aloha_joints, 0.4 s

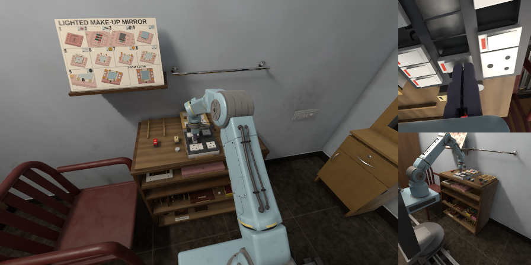R joints -1 45 10 81 -26 64 -96, 655 74 863, 0 1 -100, -100 -2 0, 1. Torso joints 439. Base. Head -11 40. Camera 24 169 1437, 76 -14 -64, -19 -98 0
[-0.018, 0.787, 0.177, 1.410, -0.445, 1.116, -1.668, 0.02, 0.439, 0.000, 0.000, 0.000, -0.186, 0.694]

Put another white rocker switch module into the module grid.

[-0.019, 0.825, 0.175, 1.406, -0.441, 1.076, -1.652, 0.02, 0.439, 0.000, 0.000, 0.000, -0.189, 0.694]
